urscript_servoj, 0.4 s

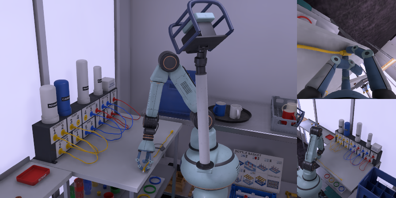R joints -27 20 145 90 24 -155, 220 248 13, -7 47 -88, -2 88 47, 19, tips 0 28 102, 12 1 145, -12 3 145. Torso joints 286. Base. Camera -283 1545 889, 33 -88 -33, -93 -36 2
servoj([-0.4626, 0.3508, 2.5257, 1.5778, 0.4153, -2.7047])
rq_move(221)
set_thumb([0.000, 0.028, 0.102])
set_index([0.012, 0.001, 0.145])
set_middle([-0.012, 0.003, 0.145])
set_torso([0.286])
set_base([0.000, 0.000, 0.0000])

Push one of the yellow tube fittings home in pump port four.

servoj([-0.4591, 0.3042, 2.5298, 1.5046, 0.4124, -2.6197])
rq_move(247)
set_index([-0.008, -0.001, 0.135])
set_middle([0.004, -0.002, 0.136])
set_base([0.000, 0.000, 0.0001])
